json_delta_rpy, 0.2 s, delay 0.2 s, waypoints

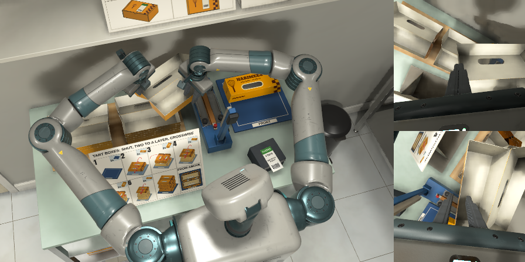R 637 -32 318, 12 7 -99, 87 47 14, 34. L 689 156 344, 28 0 -96, 57 -81 16, 0. Base. Camera -165 203 1578, 45 -15 -88, -26 -97 3

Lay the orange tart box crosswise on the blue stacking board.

{"right": {"position": {"x": 0.7, "y": 0.4, "z": -4.8}, "rotation": {"roll": -0.3, "pitch": -0.7, "yaw": 0.0}}, "left": {"position": {"x": -0.6, "y": -0.2, "z": 0.4}, "rotation": {"roll": -0.3, "pitch": 0.0, "yaw": -0.2}}, "base": {"forward": 0.0, "left": 0.1, "turn_left": 0.0}}
